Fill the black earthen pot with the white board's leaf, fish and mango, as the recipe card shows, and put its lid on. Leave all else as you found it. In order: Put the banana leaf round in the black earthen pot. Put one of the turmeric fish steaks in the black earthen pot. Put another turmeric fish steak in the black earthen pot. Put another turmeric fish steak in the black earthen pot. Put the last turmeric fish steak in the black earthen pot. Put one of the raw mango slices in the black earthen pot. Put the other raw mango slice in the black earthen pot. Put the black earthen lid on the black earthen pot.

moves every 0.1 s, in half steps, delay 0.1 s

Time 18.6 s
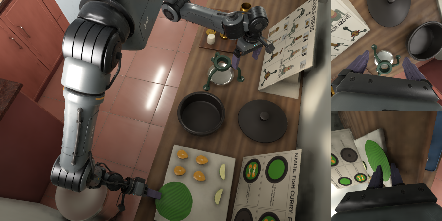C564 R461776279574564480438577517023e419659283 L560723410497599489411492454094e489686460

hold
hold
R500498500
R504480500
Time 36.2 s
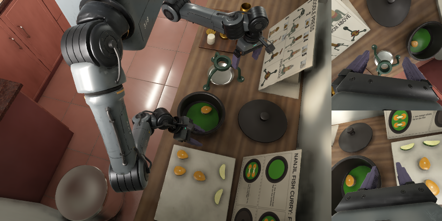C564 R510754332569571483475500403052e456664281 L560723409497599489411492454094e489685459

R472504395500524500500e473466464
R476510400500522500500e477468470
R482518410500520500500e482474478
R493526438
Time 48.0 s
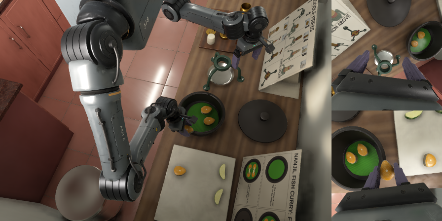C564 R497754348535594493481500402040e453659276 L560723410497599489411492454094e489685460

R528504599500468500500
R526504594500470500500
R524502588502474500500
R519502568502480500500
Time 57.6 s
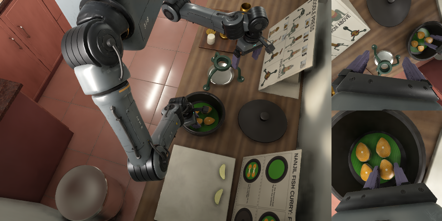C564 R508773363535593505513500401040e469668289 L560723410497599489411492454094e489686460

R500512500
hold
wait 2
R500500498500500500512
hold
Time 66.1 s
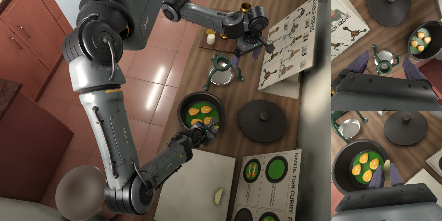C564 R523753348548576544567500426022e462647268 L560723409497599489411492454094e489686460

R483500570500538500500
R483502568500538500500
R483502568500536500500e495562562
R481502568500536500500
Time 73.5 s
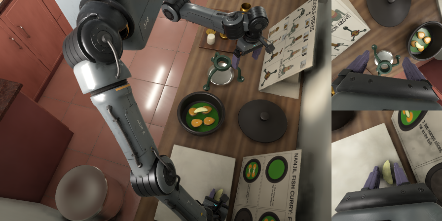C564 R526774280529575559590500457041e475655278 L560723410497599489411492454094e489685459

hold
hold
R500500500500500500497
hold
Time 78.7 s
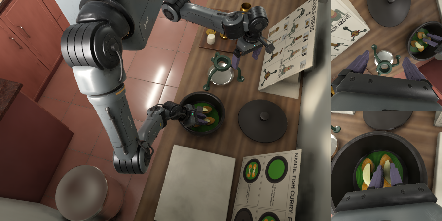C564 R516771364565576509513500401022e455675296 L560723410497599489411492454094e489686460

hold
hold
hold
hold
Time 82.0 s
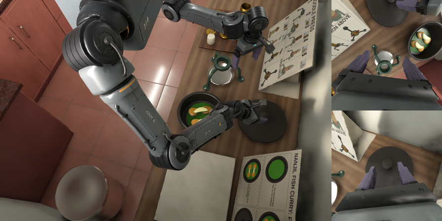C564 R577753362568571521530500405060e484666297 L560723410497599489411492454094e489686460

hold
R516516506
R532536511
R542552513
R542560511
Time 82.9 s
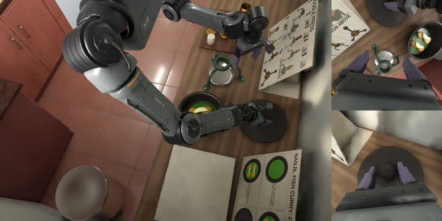C564 R587768365568570521530500405060e492670315 L560723410497599489411492454094e489686460

hold
hold
R498500500500500500468
hold
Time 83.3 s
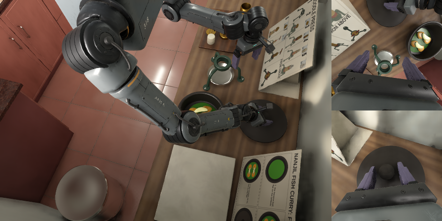C564 R587769365568570521530500405060e493670316 L560723410497599489411492454094e489686460

R500500500
hold
hold
hold
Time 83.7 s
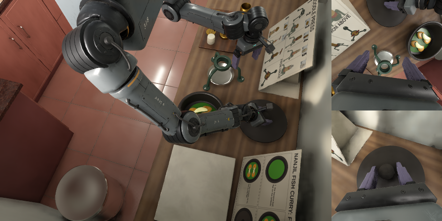C564 R587769365568570521530500405047e493670316 L560723410497599489411492454094e489686460

hold
hold
R500498498
R500484498
R500466498
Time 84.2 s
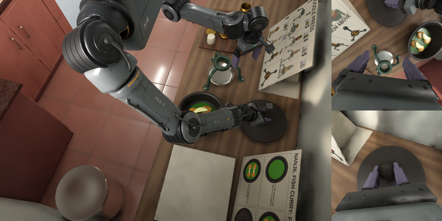C564 R587769365568571521530500405040e493670316 L560723410497599489411492454094e489686460

R504442500500500500500
R498424500
R480414502
R460414503500498500500
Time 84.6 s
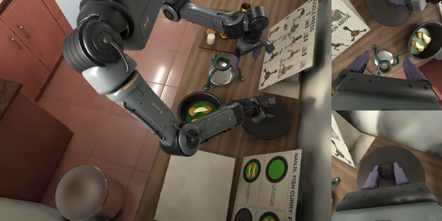C564 R586755365567571521530500405040e491667306 L560723410497599489411492454094e489686460

R434434509500494500500
R414460511502492498500
R400486512502492498500
R398496512500492500500
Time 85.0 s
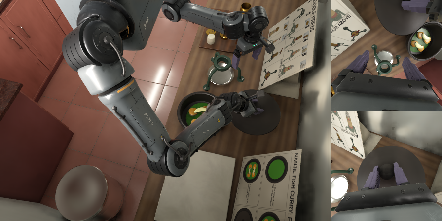C564 R570744366566571524534500406040e484664292 L560723410497599489411492454094e489686460

R400500512500492500500
R400502510502492500500
R398502510502494500500
R398500510500494500500
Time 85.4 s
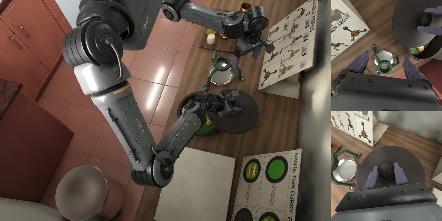C564 R547744368564571528539500408040e473663285 L560723410497599489411492454094e489686460

R400502510500492498500
R402502510500492498500
R406502510500494500500
R420502509500494500500
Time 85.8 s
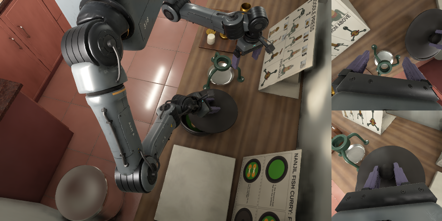C564 R525745371563571531544499410040e462663281 L560723409497599489411492454094e489686460

R448510505
R472518502500498500500
R490512504
R496502500
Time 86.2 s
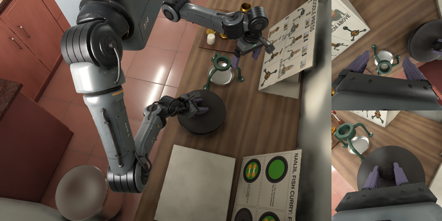C564 R514748372563571532547499411040e456664281 L560723410497599489411492454094e489686460

hold
hold
R500498500502500500500
R500502502
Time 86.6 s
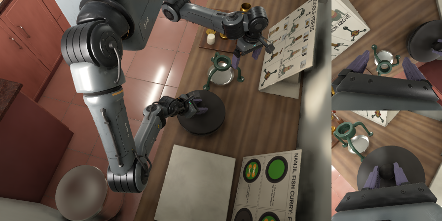C564 R514748372562571532547500411040e456665282 L560723410497599489411492454094e489686460

R502506500
R500508502
R500508502
R500510502
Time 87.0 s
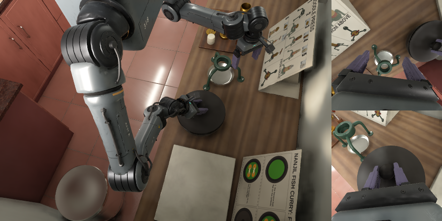C564 R514750372562571533547500411040e456665282 L560723410497599489411492454094e489686460

R500508500
R500508500
R500508500
R500498500500500500500
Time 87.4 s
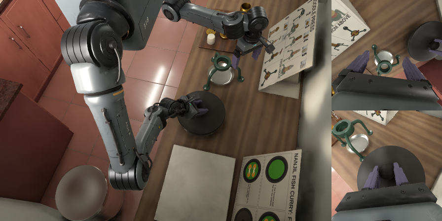C564 R514751372563571533547500411040e456666283 L560723409497599489411492454094e489686460

hold
hold
R500498498
hold
hold
R500500500500500500530
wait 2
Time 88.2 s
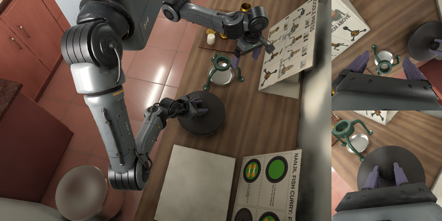C564 R514751372563571533547500411040e456666283 L560723410497599489411492454094e489686460

hold
hold
hold
R498498500
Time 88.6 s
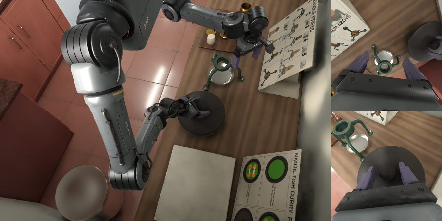C564 R514751372563571533546500411070e456666283 L560723410497599489411492454094e489686460

R490482496
R480462490
R460446477
R443438469
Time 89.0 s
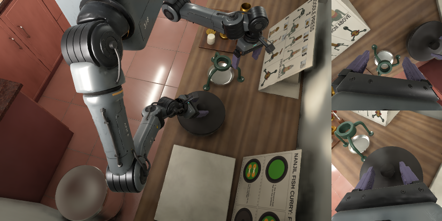C564 R512747371563571533547500411070e455664281 L560723410497599489411492454094e489686460

R435440465
R433446467
R446458473
R460472481
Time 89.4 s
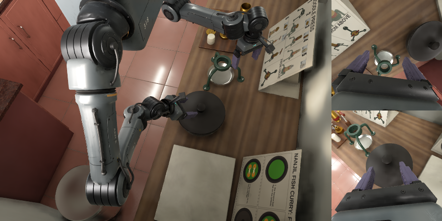C564 R499734364562571533547500411070e445655272 L560723409497599489411492454094e489686459

R480486490
R494496496
hold
hold
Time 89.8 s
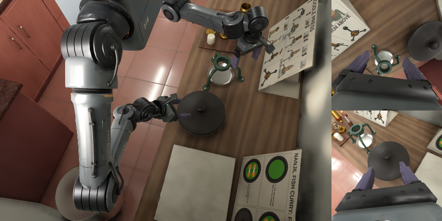C564 R493730361563571533546500411070e441651269 L560723409497599489411492454094e489686460

hold
hold
hold
hold
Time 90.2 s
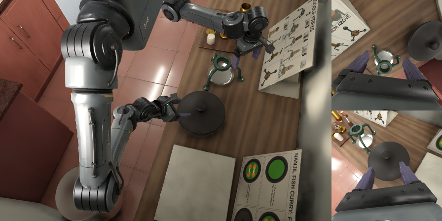C564 R493730361563571533546500411070e441651269 L560723409497599489411492454094e489686460

hold
hold
hold
hold
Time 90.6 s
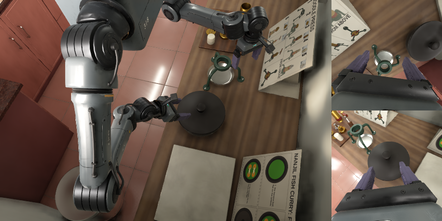C564 R493730361563571533547500411070e441651269 L560723410497599489411492454094e489686460

done
